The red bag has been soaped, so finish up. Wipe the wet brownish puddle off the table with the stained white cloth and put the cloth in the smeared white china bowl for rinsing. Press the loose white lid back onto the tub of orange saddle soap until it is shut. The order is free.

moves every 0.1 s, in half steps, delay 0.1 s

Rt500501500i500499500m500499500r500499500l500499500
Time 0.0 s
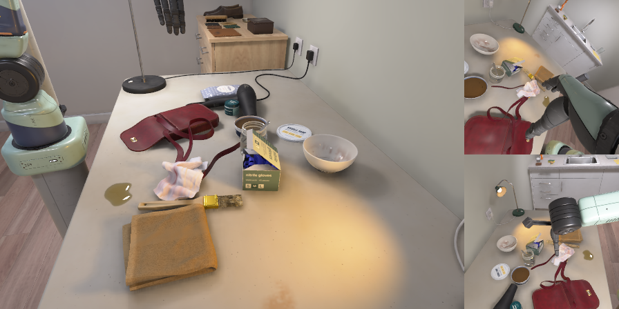C534 R463536458500600500532500405096t515488623i521606624m504606625r487607622l472604602e364472446

R501510490t500512501i500488501m500488500r500488500l500491505
R502528471500502500500t500512501i500486501l500492504
R501550448500504500500t500514501i500487500m500488500r500489500
R501568429500506500500t500513500i500488500m500488500r500488500l501489503
R502578417500506500500t500512500i500488500m500488500r500488500l500488502
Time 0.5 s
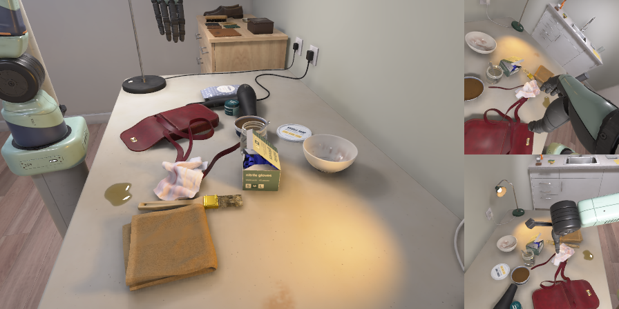C534 R463541452500600500531500405073t515503625i521589625m504592625r488593622l473593608e364472445

R504584411500508500500t500505500i500495500m500489500r500489500l500495501
R504586411500508500500t500504500i500496500m500495500r500495500
R502586411500508500500t500503500m500499500r500497500l500498499
R502586411500506500500t501516498i500491499m500498499
R503586409500506500500t500505500i500497500
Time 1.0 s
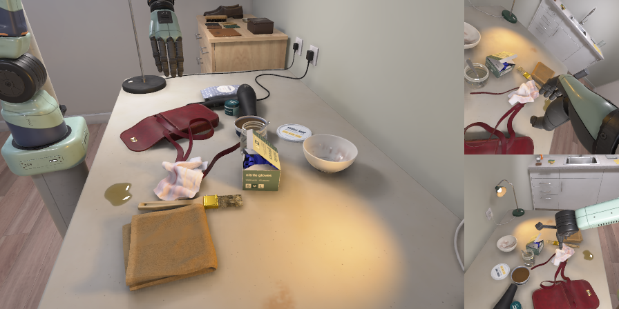C534 R464560433500600500525500403052t515513624i521579625m504581625r488580622l473583609e366472444

R502586411498508499500t501514498i500493499m500494499
R502586411498508499500t499493501i500504501m500500501
R502586411498508499500
R502586411500506500500
R502584411501506498500i500502500m500501500
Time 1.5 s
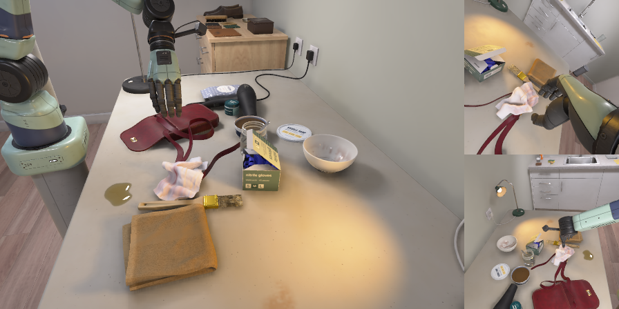C534 R464579413499600500520500402047t515516625i521578626m504579626r488580622l473581609e375474443

R504584413501506498500
R503572423500506500500
R502558440500506500500
R501536463
R501518482
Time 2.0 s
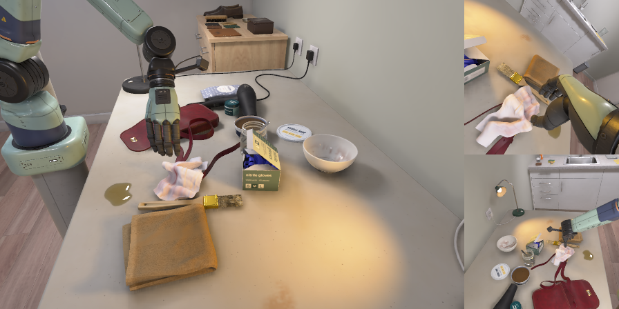C534 R465595396500600501515501401050t515514625i521579626m504579625r488580622l473581609e389478441

hold
hold
hold
R489524496500502500500t500499500i500501500m500501500r500501500l500501500e514506510
R477550493e526512512
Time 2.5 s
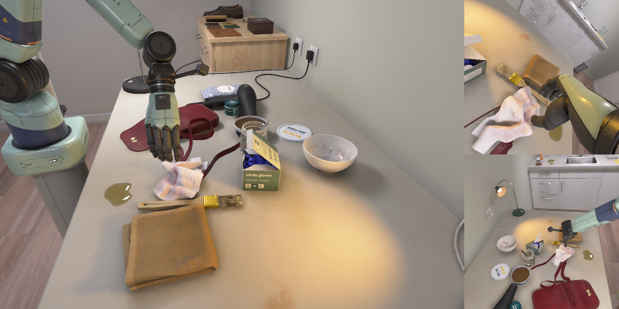C534 R465596395500600500515500401050t514514625i521579626m504579625r488580622l473581609e391479440

R467578490500504500500l500501500e542522513
R466588489500506500500e553528510
R471588491e557532511
R481576494e555534511
R492564498e549532511
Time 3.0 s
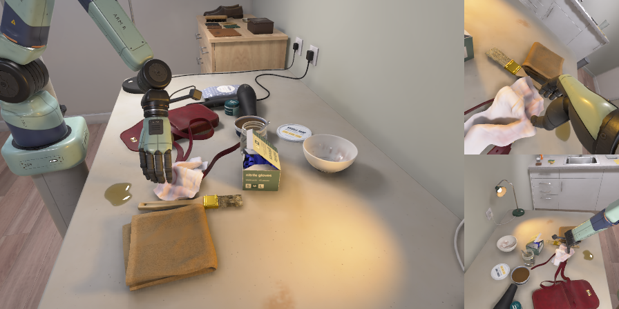C534 R459613393500600501512501401052t514514625i521580626m504580625r488581622l473582609e399484443

R498552499e543530511
R500534500e529520509
R500516500e513510504
Re504502501
Rt501505500i500495500m500495500r500495500l500495500
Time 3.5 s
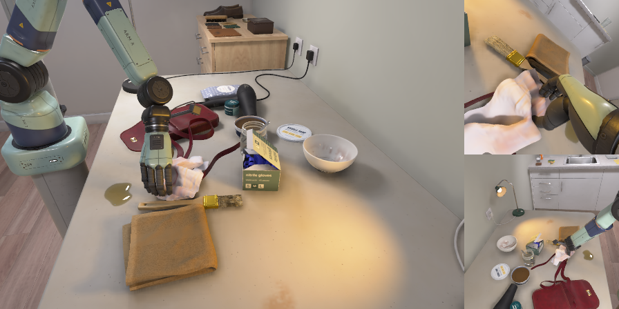C534 R458622392500600500512500401052t514514625i521580626m504580625r488581622l473582609e408489445

hold
Rt500505500i500495500m500495500r500495500l500495500
Rt500505500i500494500m500495500r500495500l500495500
Rt500505500i500494500m500495500r500495500l500495500
Rt500505500i500494500m500495500r500495500l500495500
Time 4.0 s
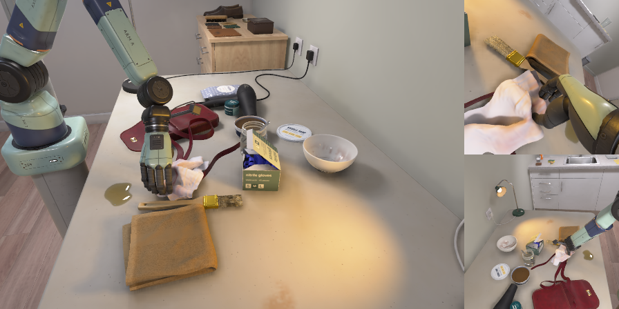C534 R458622392500600500512500401038t515520625i521573626m504573625r488574622l473575609e408489445

Rt500505500i500493500m500495500r500495500l500495500
Rt500505500i500493500m500495500r500495500l500495500
Rt500506500i500493500m500495500r500495500l500495500
Rt500506500i500493500m500495500r500495500l500495500
Rt500506500i500493500m500495500r500495500l500495500
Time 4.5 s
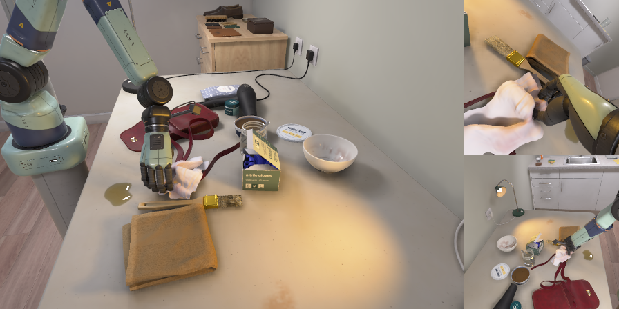C534 R458622392500600500512500401021t515528625i521563626m504565625r488566622l472567609e408489445

Rt500506500i500493500m500495500r500494500l500495500
Rt500506500i500492500m500495500r500494500l500495500
Rt500506499i500492499m500495500r500494500l500495500
Rt500506500i500491498m500495500r500494500l500495500
Rt500506500m500494500r500494500l500495500
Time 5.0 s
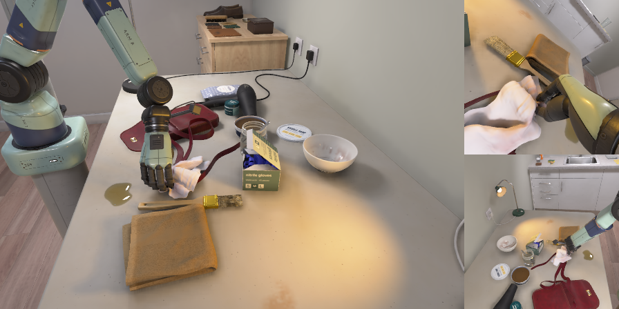C534 R458622392500600500512500401004t515536625i521552626m504557626r488557622l472559609e408489445

Rt500506500m500494500r500494500l500495500
Rt500503499i499497499m500494500r500494500l500495500
Rm500494499r500495499l501495500
Rt500510497i499495498m500498498l501496500
Rt501517495i499491497m500498498
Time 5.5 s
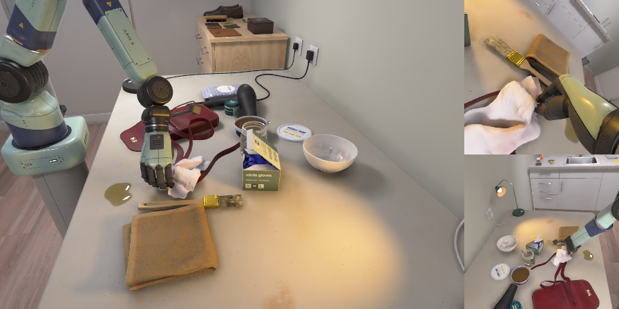C534 R458622392500600500512501401000t515536626i521551626m504549626r487548622l472551609e408489444

Rt502523492i499488495m500497497
Rt502522492l500499500
hold
Rm501496498
hold
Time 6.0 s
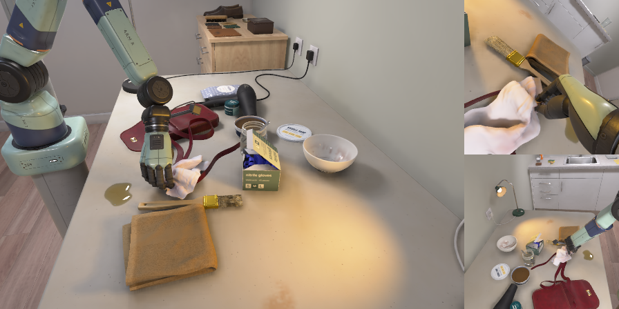C534 R458622392500600500512500401000t515539625i522552626m503550625r487547621l473549609e408489445

hold
R500472500501498502500
R500444500503496505500
R498410499505496506500
R493396502506494508500
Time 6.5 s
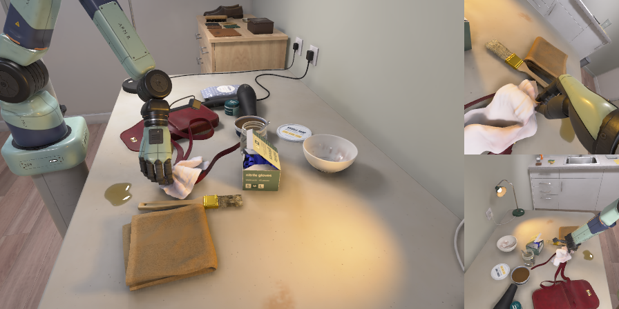C534 R458616392498600501513502401000t515539625i522552626m504551625r487547621l473549609e404487443

R469396507507492511500
R438412517509492511500
R406440526511492512500
R388464531511492512500
R379480534509492511500
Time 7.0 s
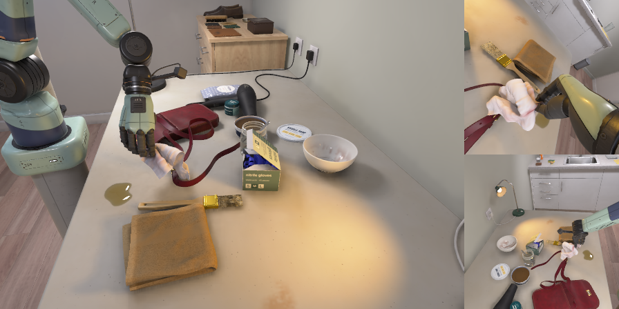C534 R446597396491599507518509402000t515539625i522552626m504551625r487547621l473549609e382476439

R379486532507492511500
R398488527505494510500
R423492520506496508500
R457496512
R481498507
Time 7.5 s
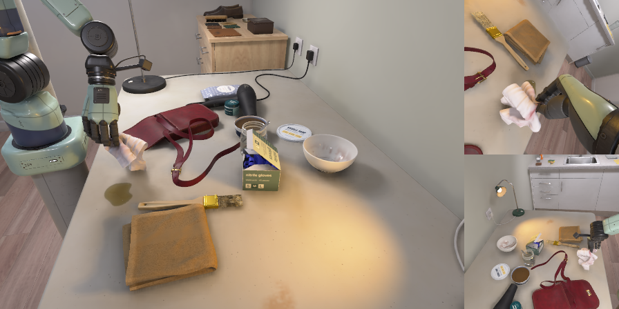C534 R424594402484598512522515404000t515540625i522552626m504551625r487547621l473549609e359471440

hold
hold
hold
hold
R498518487
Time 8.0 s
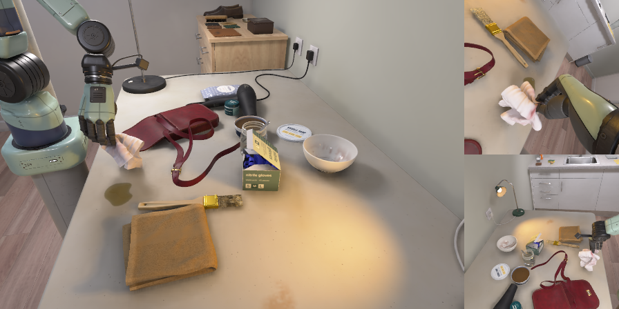C534 R422594403483598512522516404000t515540625i522552626m504551625r487547621l473549609e357471440

R496538474
R495554463
R495558461
R494558458
R493560460
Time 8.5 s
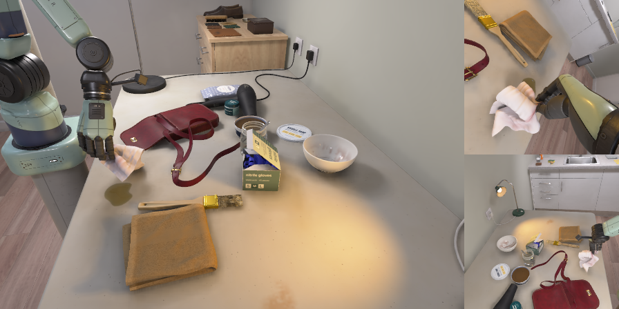C534 R421603397483598512522516404000t515540625i522552626m504551625r487547621l473549609e365472439

R493560460
R493560460
R494554458
R496548457
R499534462
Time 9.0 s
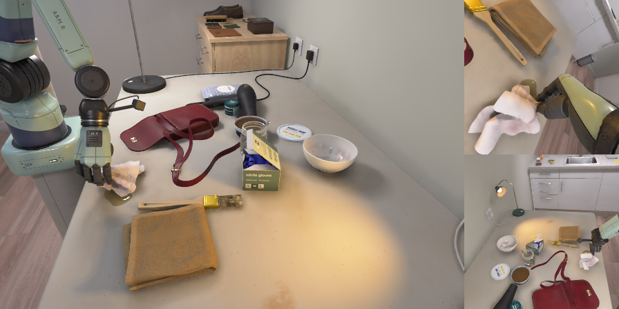C534 R420616388483598513522516404000t515540625i522552626m504551625r487547621l473549609e382476435

R501520469
R502510473
R503504476
R503502476
R503500476
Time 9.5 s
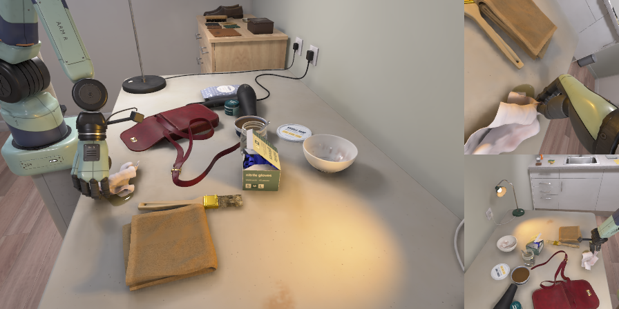C534 R420620381483598512522516404000t515540625i522552626m504551625r487547621l473549609e390479432

R503500476
R503500476
R503502476
R504502474
R504500474
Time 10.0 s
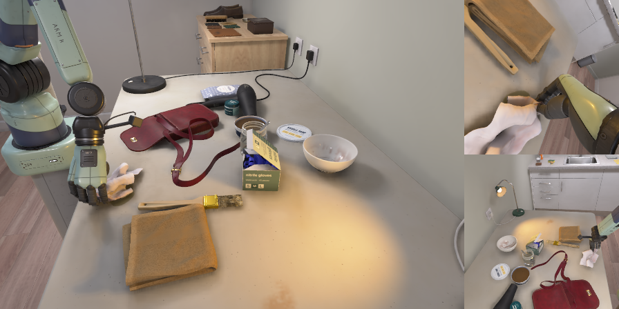C534 R421620375483598512522516404000t515540625i522552626m504551625r487547621l473549609e391480429

R504500474
R503500476
R503500476
R503500476
R503500476
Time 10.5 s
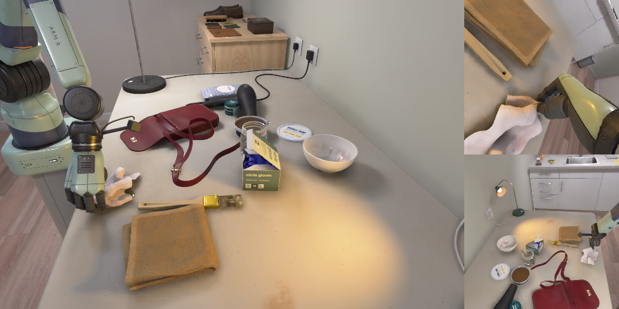C534 R422620370483598512522516404000t515540625i522552626m504551625r487547621l473549609e392481426

R504500474
R504500474
R502500473
R500500473
R501500471
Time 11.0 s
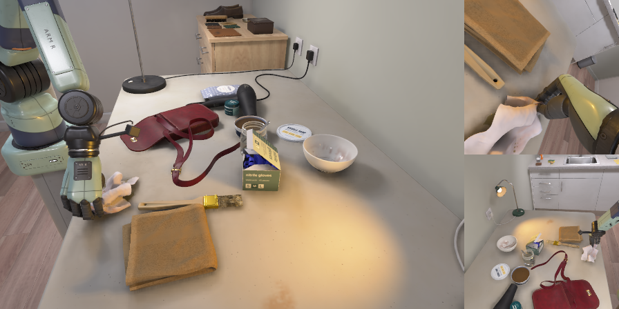C534 R422620364483598512522516404000t515540625i522552626m504551625r487547621l473549609e393482423

R501500469
R501500469
R501500469
R501500469
R501500469
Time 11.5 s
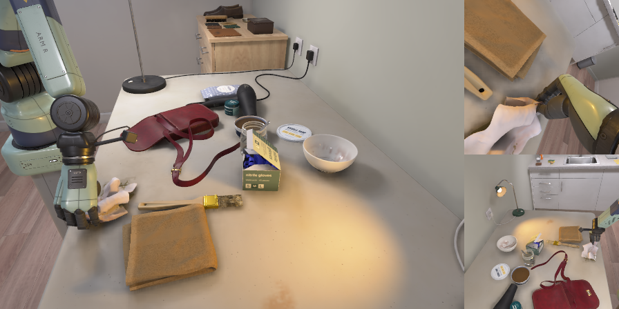C534 R422620358483598512522516404000t515540625i522552626m504551625r487547621l473549609e393483418

R499500468
R501500469
R499500470
R501500469
R499500470
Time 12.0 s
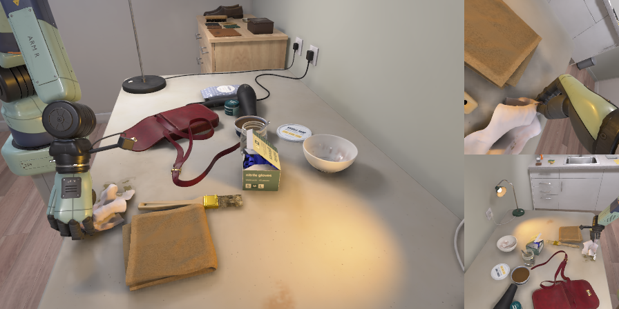C534 R423620351483598512522516404000t515540625i522552626m504551625r487547621l473549609e392484414

R501500469
R501500469
R501500469
R501500469
R500500473
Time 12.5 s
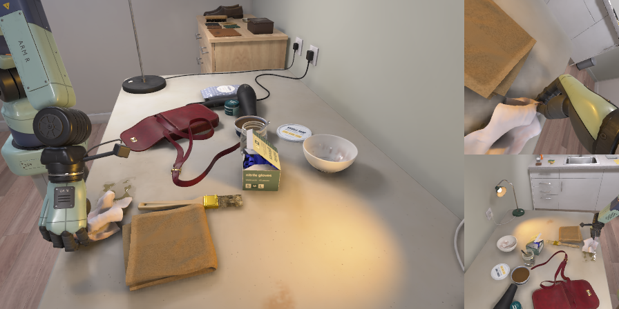C534 R423620344483598512522516404000t515540625i522552626m504551625r487547621l473549609e392486409

R500500481
hold
hold
hold
R498500512
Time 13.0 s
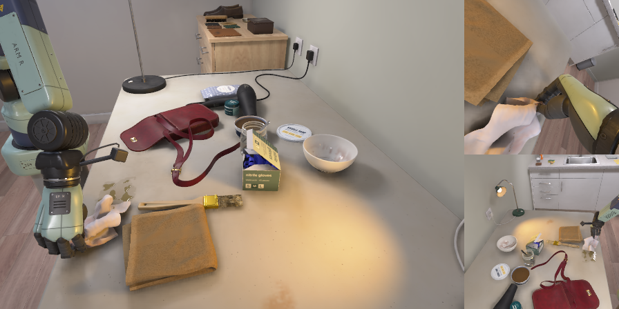C534 R423620341483598512522516404000t515540625i522552626m504551625r487547621l473549609e391487406

R497500524
R498498535
R497498537
R497500539
R495500536
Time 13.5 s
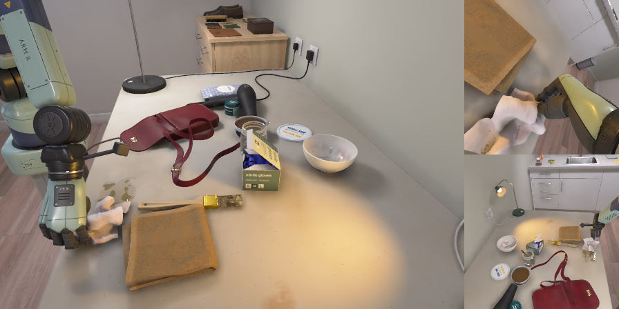C534 R422620347483598512522516404000t515540625i522552626m504551625r487547621l473549609e392485410

R495500536
R495498536
R497500537
R495500536
R495500536
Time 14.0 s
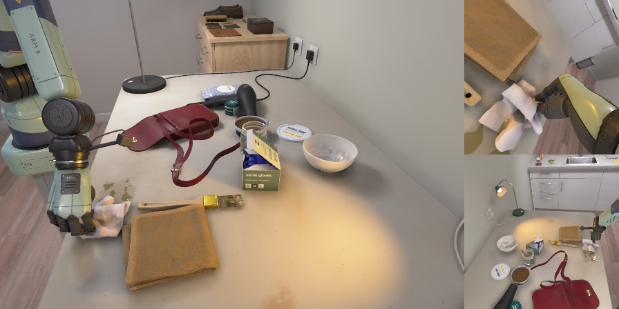C534 R421620355483598512522516404000t515540625i522552626m504551625r487547621l473549609e392484416

R495498536
R495500536
R495500536
R495500536
R496500534
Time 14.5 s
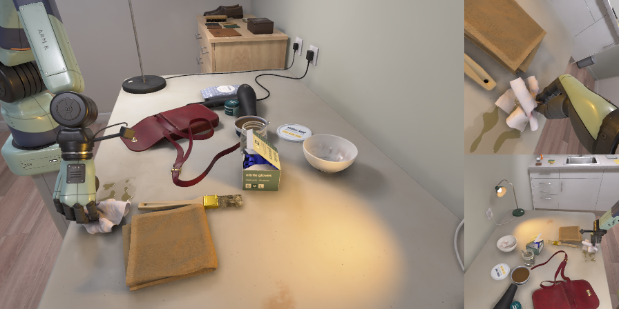C534 R420620363483598512522516404000t515540625i522552626m504551625r487547621l473549609e392482422

R496500534
R496500534
R494500532
R494500532e491494514
R494500532
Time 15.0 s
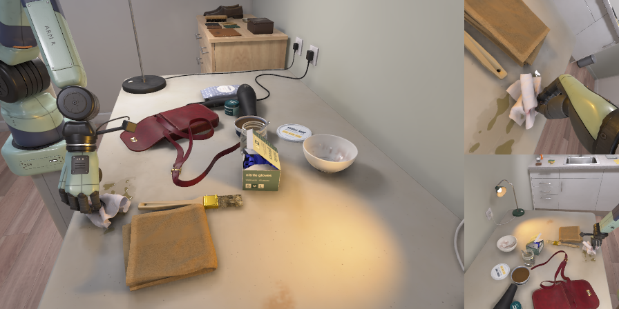C534 R419619370483598512522516404000t515540625i522552626m504551625r487547621l473549609e392481427

R494500534
R494500534
R494500534
R494500534
R494500532
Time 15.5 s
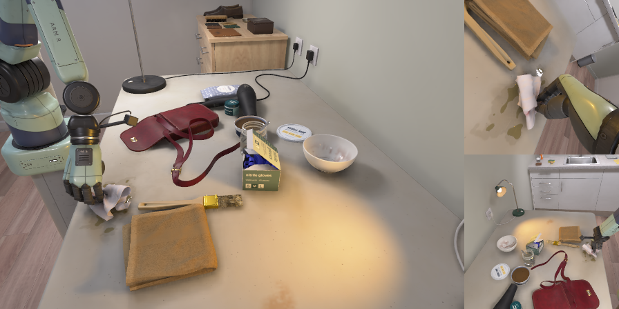C534 R418619377483598512522516404000t515540625i522552626m504551625r487547621l473549609e390479431

R494500532
R494500534
R494500534
R494500534
R494500532
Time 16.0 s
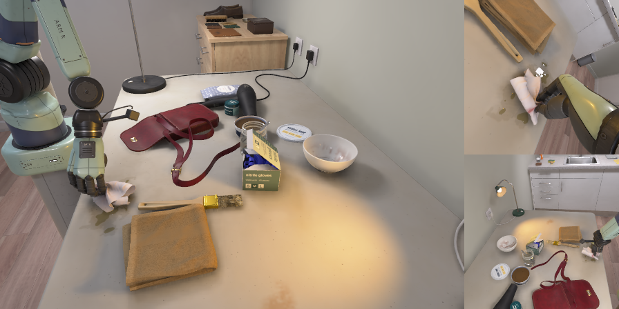C534 R417619385483598512522516404000t515540625i522552626m504551625r487547621l473549609e388478435

R496500532
R494502534
R494502534
R494500534
R494500534
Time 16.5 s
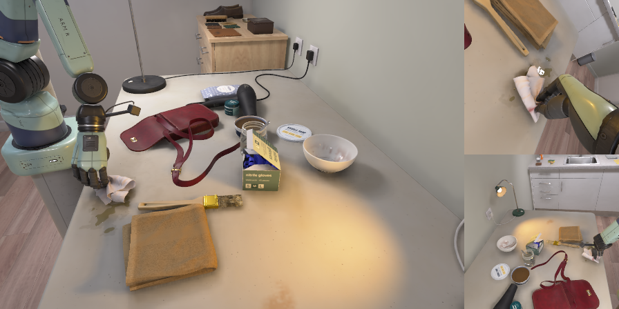C534 R415619392483598512522516404000t515540625i522552626m504551625r487547621l473549609e386477438

R494500534
R494500532
R494500532
R494500534
R496500534
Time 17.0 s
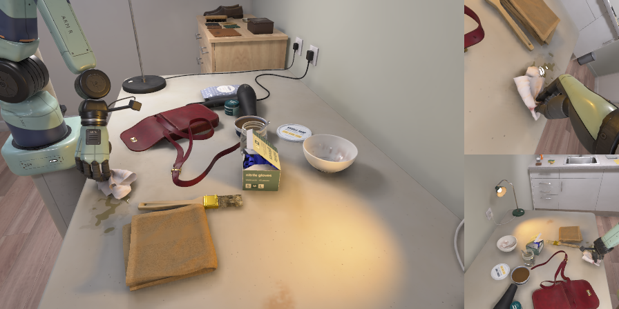C534 R414619399483598512522516404000t515540625i522552626m504551625r487547621l473549609e384476441

R496500534
R494500532
R493500531
R494500532
R494500532
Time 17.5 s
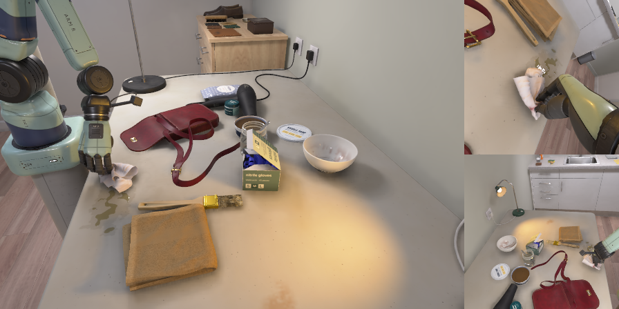C534 R413619406483598512522516404000t515540625i522552626m504551625r487547621l473549609e381476443

R497500522
hold
hold
hold
R503476490
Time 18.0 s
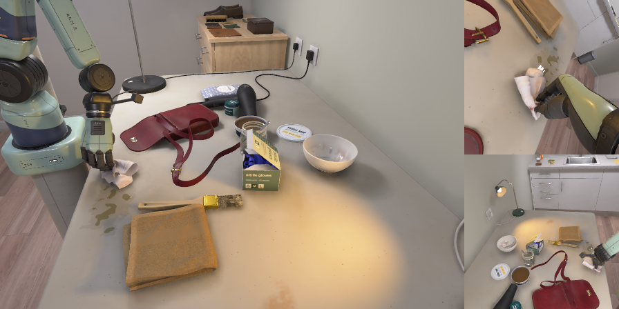C534 R413619410483598512522516404000t515540625i522552626m504551625r487547621l473549609e380475444

R506448479
R511414466
R513394456
R514384446
R514386440
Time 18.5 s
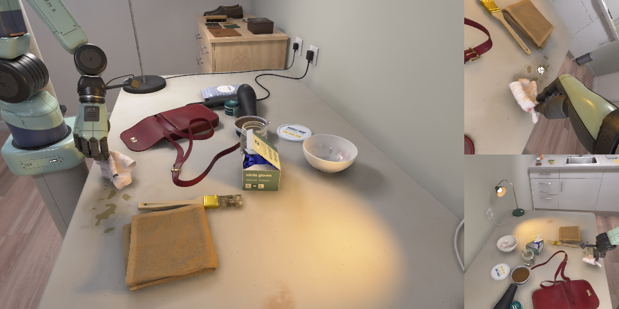C534 R414604404483598512522516404000t515540625i522552626m504551625r487547621l473549609e364471441

R517398424
R518414407
R519440389
R519464378
R516484371
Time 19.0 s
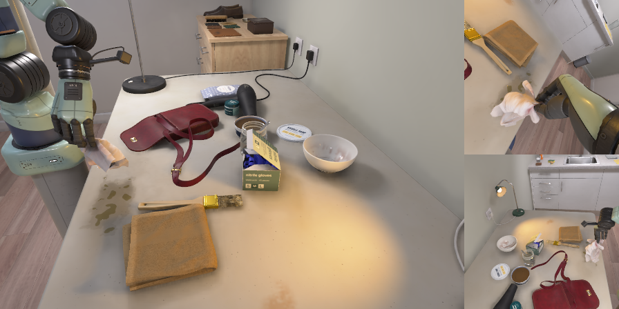C534 R418585385483598513522516404000t515540625i522552626m504551625r487547621l473549609e351471441

R518494367
R518500367
R518502367
R518500367e588522452
R518500367
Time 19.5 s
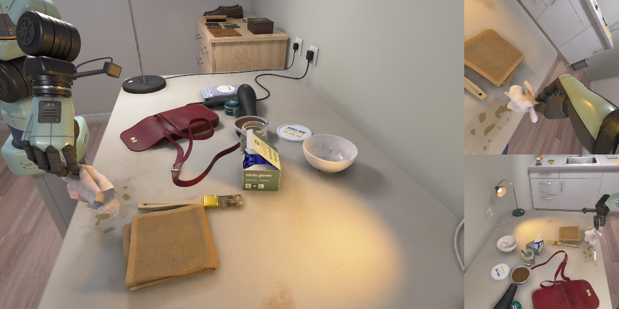C534 R422584356483598513522517404000t515540625i522552626m504551625r487547621l473549609e369472435

R518500367
R516504373
R511524401
R506546439
R499564489
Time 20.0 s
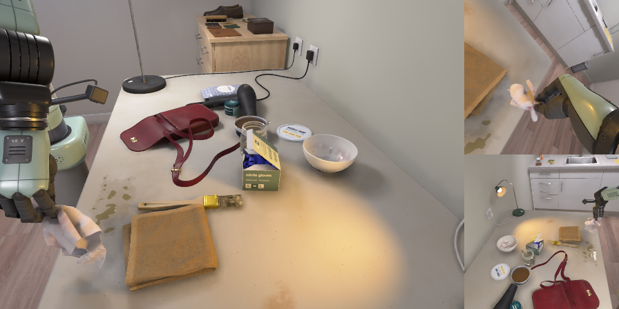C534 R425586329483598513522516404000t515540625i522552626m504551625r487547621l473549609e384479420

R494570525
R491572550
R491572556
R491572558
R491572558
